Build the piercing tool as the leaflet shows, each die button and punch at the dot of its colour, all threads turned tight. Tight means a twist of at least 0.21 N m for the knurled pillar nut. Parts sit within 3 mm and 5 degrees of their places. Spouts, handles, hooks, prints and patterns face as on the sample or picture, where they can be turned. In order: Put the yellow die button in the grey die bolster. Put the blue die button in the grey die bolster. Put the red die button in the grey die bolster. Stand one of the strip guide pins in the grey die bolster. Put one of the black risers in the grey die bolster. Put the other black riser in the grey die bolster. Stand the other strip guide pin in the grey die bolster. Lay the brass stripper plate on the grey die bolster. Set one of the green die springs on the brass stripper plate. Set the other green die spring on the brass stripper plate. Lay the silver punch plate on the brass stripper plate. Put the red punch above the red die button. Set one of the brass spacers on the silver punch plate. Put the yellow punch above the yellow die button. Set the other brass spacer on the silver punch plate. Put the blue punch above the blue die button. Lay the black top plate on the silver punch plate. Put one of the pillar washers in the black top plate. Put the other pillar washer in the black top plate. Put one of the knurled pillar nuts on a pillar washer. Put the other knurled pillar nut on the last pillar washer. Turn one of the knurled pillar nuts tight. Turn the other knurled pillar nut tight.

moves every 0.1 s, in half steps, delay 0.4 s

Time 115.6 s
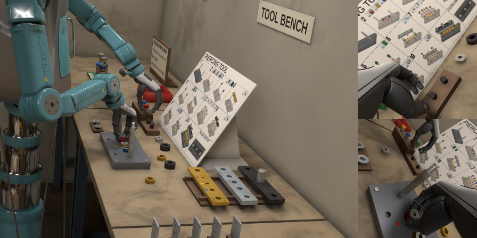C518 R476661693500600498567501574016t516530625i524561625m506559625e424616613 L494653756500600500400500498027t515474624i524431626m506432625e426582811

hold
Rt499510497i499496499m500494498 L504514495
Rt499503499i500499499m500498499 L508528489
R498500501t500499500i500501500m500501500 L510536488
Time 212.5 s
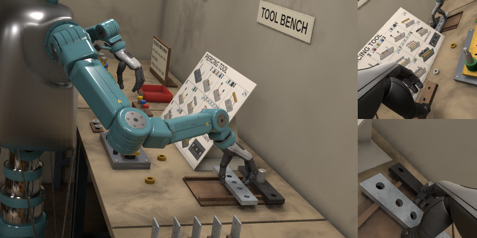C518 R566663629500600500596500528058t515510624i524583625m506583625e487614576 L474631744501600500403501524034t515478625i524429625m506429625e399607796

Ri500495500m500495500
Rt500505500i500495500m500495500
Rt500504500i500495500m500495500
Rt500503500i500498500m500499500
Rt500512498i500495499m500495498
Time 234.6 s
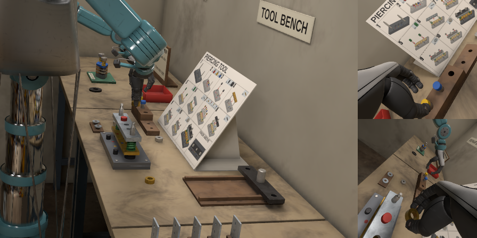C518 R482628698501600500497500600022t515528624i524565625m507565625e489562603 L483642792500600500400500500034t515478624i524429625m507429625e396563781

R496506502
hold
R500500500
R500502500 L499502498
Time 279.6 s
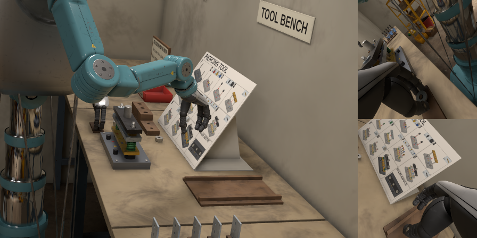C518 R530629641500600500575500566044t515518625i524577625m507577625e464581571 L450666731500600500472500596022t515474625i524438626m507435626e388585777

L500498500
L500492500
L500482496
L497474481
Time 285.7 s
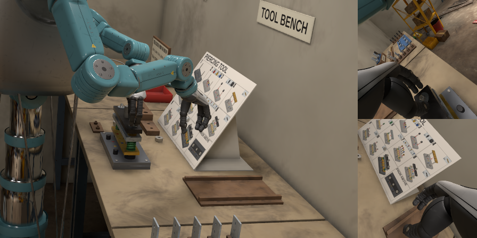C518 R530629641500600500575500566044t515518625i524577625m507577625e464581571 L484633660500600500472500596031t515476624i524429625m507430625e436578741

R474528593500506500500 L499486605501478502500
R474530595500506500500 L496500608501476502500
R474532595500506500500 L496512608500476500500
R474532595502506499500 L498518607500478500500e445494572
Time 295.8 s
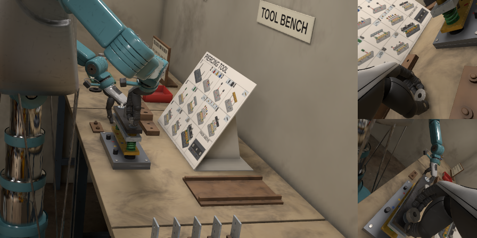C518 R485633660500600500472500596035t515522624i524572625m506572625e482564571 L466668752500600500403500524022t515472624i524435625m506435625e383584778

R500450500e489466497 L499450498e491464491
R501452502e490466498 L502452499e491464491
R498462501e489468501 L500462500e494466489
R500478500e489478501 L500478500e497476486
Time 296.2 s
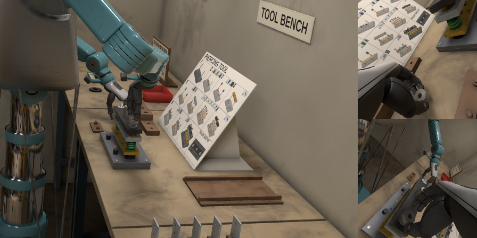C518 R486628660500600500472500596035t515522624i524572625m506572625e481561571 L466663753500600500403500523022t515472624i524435625m506435625e382581777

Re492494502 Le499492489
hold
hold
hold
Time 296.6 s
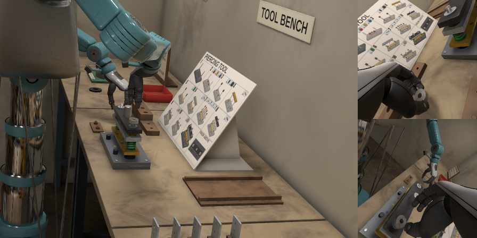C518 R485618660500600500472500596035t515522624i524572625m506572625e479554570 L466653752500600500403500524022t515472624i524435625m506435625e380573775

hold
R514490493500506500500t500498500i500502500m500502500 L501482488
R531480486500514500500 L502464474
R547476477500522500500t500498500i500502500 L504448457
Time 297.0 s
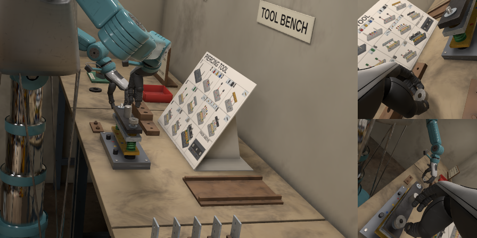C518 R486618660500600500472500596035t515522624i524572625m506572625e478553571 L466653752500600500403500524022t515472624i524435625m506435625e380572774

R557478472500528500500 L506440443
R567484469500534500500 L507436433
R572492469502536499500 L509436427
R573498468502536499500 L509440423
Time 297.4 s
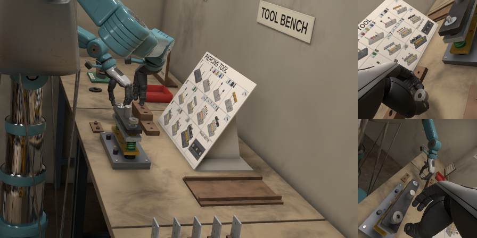C518 R490615658500600500479500598038t515520624i524574625m506574625e478551569 L466648749500600500403500524022t515472624i524435625m506435625e379572774

R571502467500534500500 L509444418
R571504467500534500500 L509454414
R571506467499534498500 L510466411
R569506468499534498500 L510484413
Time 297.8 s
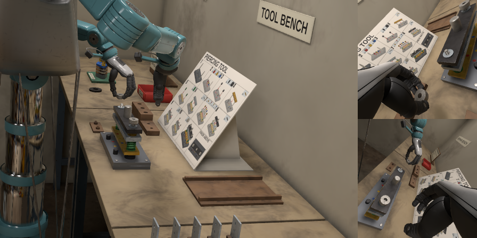C518 R504613652500600500503500600039t515520624i524574625m506574625e478546565 L468635734500600500403500523022t515472624i524435625m506435625e379575771

R563504473500530500500 L508502421
R551502477500518500500 L506516447
R536500483499508498500 L504522473
R519500492499504498500 L500516491
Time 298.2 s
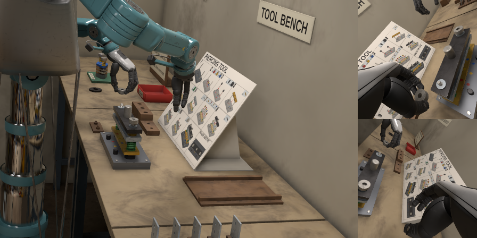C518 R520614645500600500528500596039t515520624i524574625m506574625e477544564 L470626716500600500403500523022t515472624i524435625m506435625e385580762

R506500499 L498506496
hold
hold
L500502500
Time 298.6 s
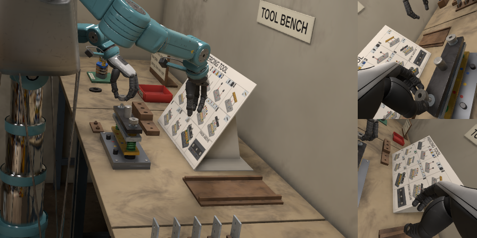C518 R530614641500600500540500592040t515520624i524574625m506574625e478545565 L472629706500600500403500523022t515472624i524435625m506435625e388584753

L501506502
L500508500
L500508500
L500508500
L500508500
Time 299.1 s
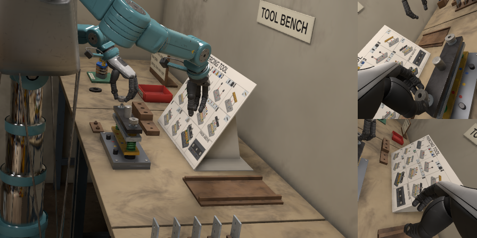C518 R530614641500600500540500591040t515520624i524574625m506574625e478545565 L472630706500600500403500524022t515472624i524435625m506435625e388584753

L500506500
L500506500
L500506500
L500506500
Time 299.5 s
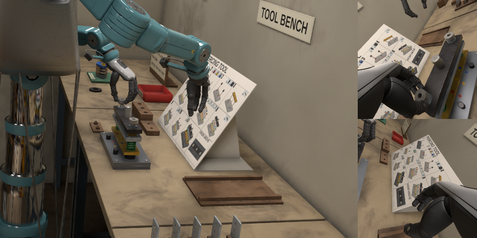C518 R530614641500600500540500591040t515520624i524574625m506574625e478545565 L472632706500600500403500524022t515472624i524435625m506435625e388585753

hold
hold
R490502503500492500500
R480504509500484500500
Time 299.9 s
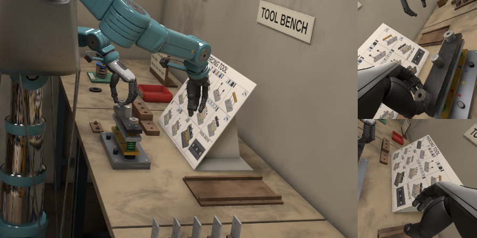C518 R530614641500600500540500591040t515520624i524574625m506574625e478545565 L472633706500600500403500524022t515472624i524435625m506435625e388585752

R474506511500474500500
R474506511500466500500
R474506511500462500500
R475504513500462500500
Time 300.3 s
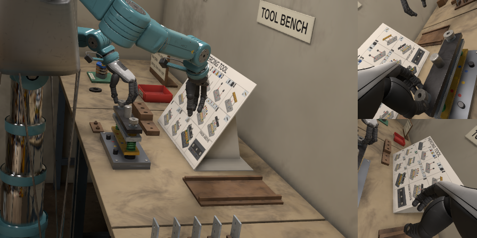C518 R529614641500600500537500593040t515520624i524574625m506574625e478545565 L472633706500600500403500524022t515472624i524435625m506435625e388585752

R473504514500462500500
R474506511500462500500
R474506511501462502500
R474506511501462502500
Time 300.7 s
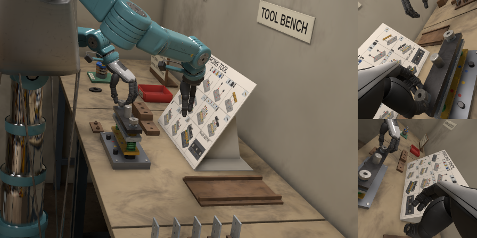C518 R523616644500600500513500599040t515520624i524574625m506574625e479546567 L472633706500600500403500524022t515472624i524435625m506435625e388585752

R474506511500462500500
R473506512500462500500
R473506512500462500500
R474506511500462500500
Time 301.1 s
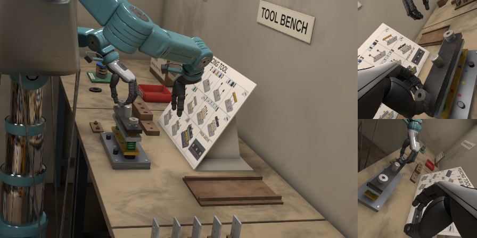C518 R518617646500600500485500599040t515520624i524574625m506574625e480549570 L472633706500600500403500524022t515472624i524435625m506435625e388585752

R475506513500462500500
R474506511498462501500
R474506511498460501500
R473506512500462500500
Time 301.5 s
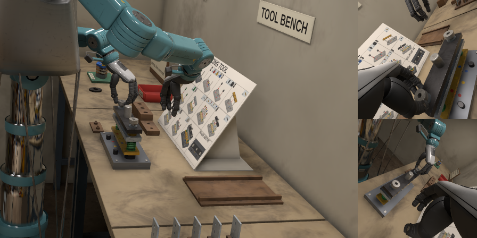C518 R512618649500600501457499590040t515520624i524574625m506574625e482552574 L472633706500600500403500524022t515472624i524435625m506435625e388585752

R473508512500462500500
R474508511500462500500e514504527
R474506511500462500500
R474506511500462500500
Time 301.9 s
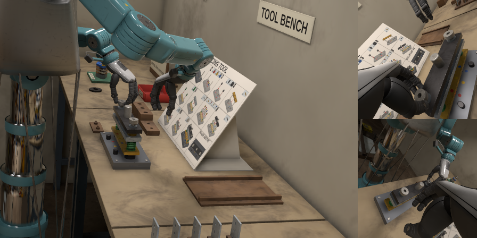C518 R506619651500600500433500574040t515520624i524574625m506574625e485554580 L472633706500600500403500524022t515472624i524435625m506435625e388585752

R473506512500462500500
R474506511500462500500
R475508513500462500500
R474508511500462500500
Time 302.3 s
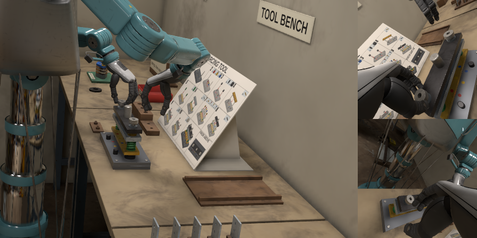C518 R501621653500600500415500552040t515520624i524574625m506574625e487556585 L472633706500600500403500524022t515472624i524435625m506435625e388585752

R474508511499462498500
R474506511500462500500
R473508512498462501500
R473510512500466500500
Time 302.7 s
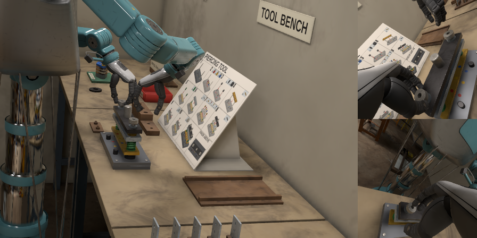C518 R495623656500600501404500526040t515520624i524574625m506574625e489558592 L472633706500600500403500524022t515472624i524435625m506435625e388585752

R475510513500478500500
R476508510500490500500
R485504506
hold
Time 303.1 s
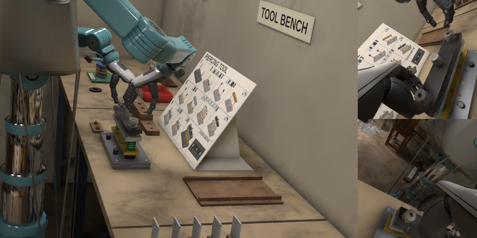C518 R489624659500600500400500498040t515520624i524574625m506574625e490560599 L472633706500600500403500524022t515472624i524435625m506435625e388585752

R498500501
hold
R500504500
R500518500
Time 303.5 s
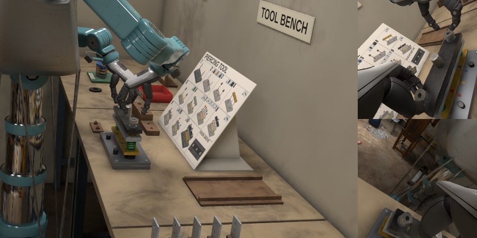C518 R485626660500600500400500491040t515520624i524574625m506574625e489561601 L472633706500600500403500524022t515472624i524435625m506435625e388585752

R500532500t500503500i500497500m500498500
R499536498t500505500i500495500m500495500
R499530498
R500518500t500504500i500495500m500495500
Rt500504500i500495500m500495500
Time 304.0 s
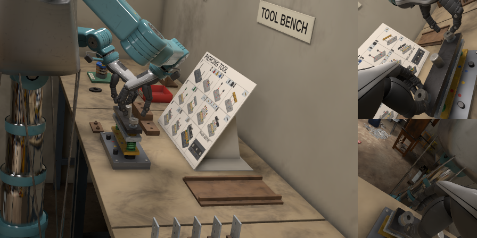C518 R485628660500600500400500491039t515520624i524574625m506574625e489562602 L472633706500600500403500524022t515472624i524435625m506435625e388585752

Rt500504500i500495500
Rt500499500i500495500m500495500
Rt500501500i500499500m501500500
Rt501507498i499498499m500498499
